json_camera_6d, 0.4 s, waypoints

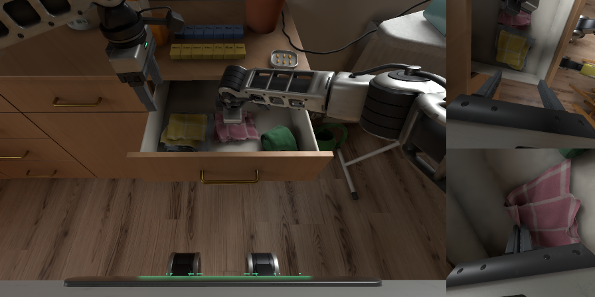R 23 -106 669, -1 17 99, 1 99 -17, 3. L -152 -125 469, 9 53 84, 1 84 -54, 76. Base. Head 0 57. Camera 1197, 0 -54 -84
{"right": {"position": [0.023, -0.106, 0.669], "rotation": [1.000, -0.007, 0.009, 0.009, 0.985, -0.170], "gripper": 0.003}, "left": {"position": [-0.152, -0.125, 0.469], "rotation": [0.996, -0.056, -0.066, 0.012, 0.845, -0.535], "gripper": 0.076}, "base": [0.000, 0.000, 0.000], "head": [-0.001, 0.999]}

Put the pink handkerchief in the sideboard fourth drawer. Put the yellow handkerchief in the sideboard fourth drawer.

{"right": {"position": [0.023, -0.108, 0.671], "rotation": [1.000, -0.007, 0.009, 0.008, 0.986, -0.164], "gripper": 0.004}, "left": {"position": [-0.152, -0.125, 0.470], "rotation": [0.996, -0.058, -0.068, 0.013, 0.848, -0.530], "gripper": 0.076}, "base": [0.000, 0.000, 0.000], "head": [-0.001, 0.998]}
